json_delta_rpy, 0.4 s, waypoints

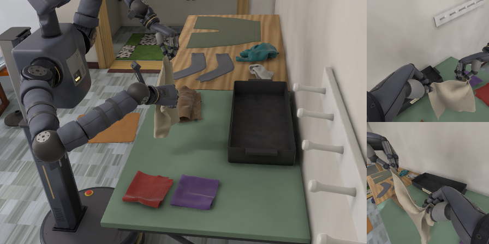R 498 -116 297, -26 67 -70, 90 42 7, 0, tips 10 53 119, 23 54 125, 3 59 125, -12 51 122, -27 53 109. L 496 21 397, 13 -34 -93, -96 20 -20, 0, tips 15 -44 124, 22 -51 126, 6 -48 125, -13 -47 122, -27 -49 109. Base. Camera 801 -1345 1019, -16 82 -55, 99 15 -6

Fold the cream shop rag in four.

{"right": {"position": {"x": 0.2, "y": -0.1, "z": -1.1}, "rotation": {"roll": -0.1, "pitch": 0.3, "yaw": -0.3}, "thumb": {"thumb_x": 8.0, "thumb_y": 15.0, "thumb_z": -8.0}, "index": {"index_x": -3.0, "index_y": -13.5, "index_z": -6.0}, "middle": {"middle_x": 1.2, "middle_y": -9.2, "middle_z": -4.2}, "ring": {"ring_x": 0.0, "ring_y": 1.5, "ring_z": 0.0}, "little": {"little_x": -0.5, "little_y": 1.5, "little_z": 0.0}}, "left": {"position": {"x": 1.8, "y": -0.8, "z": 1.8}, "rotation": {"roll": 1.4, "pitch": -0.8, "yaw": -0.5}, "thumb": {"thumb_x": 4.9, "thumb_y": -38.0, "thumb_z": -22.0}, "index": {"index_x": -3.2, "index_y": 24.6, "index_z": -12.3}, "middle": {"middle_x": -1.2, "middle_y": 10.3, "middle_z": -6.4}, "ring": {"ring_x": 0.0, "ring_y": 0.1, "ring_z": 0.0}, "little": {"little_x": 0.1, "little_y": 0.5, "little_z": -0.1}}, "base": {"forward": -0.1, "left": 0.0, "turn_left": 0.0}}
